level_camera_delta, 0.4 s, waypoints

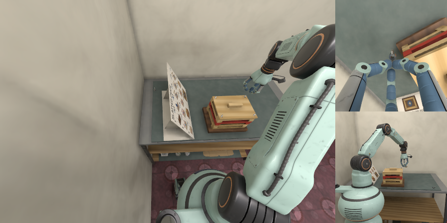R 507 540 505, 7 100 5, -85 8 -52, 7, tips 0 -6 144, 7 7 142, -17 10 146. Base. Camera 737, 0 84 54, 100 0 0

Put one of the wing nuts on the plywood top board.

R447474475501463498493t500505497i496495497m500500500 B500500500
